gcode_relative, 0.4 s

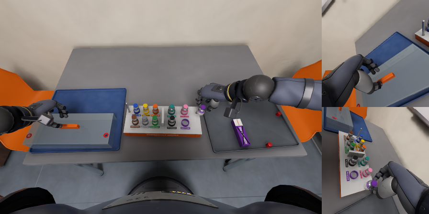R 437 -174 869, 2 2 -100, 66 75 3, 6, tips 15 33 124, 16 61 125, 6 45 63, -10 43 56, -22 42 51. L 385 379 865, 0 0 -100, -100 0 0, 26, tips 15 -26 124, 24 -67 125, 7 -67 126, -10 -40 66, -21 -39 60. Base. Head -1 58. Camera 119 -1 1375, 53 -1 -85, -1 -100 0

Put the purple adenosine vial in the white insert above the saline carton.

T1 G91 G1 X-20.2 Y56.4 Z-19.1 A0.0 B0.0 C0.0 S0.0
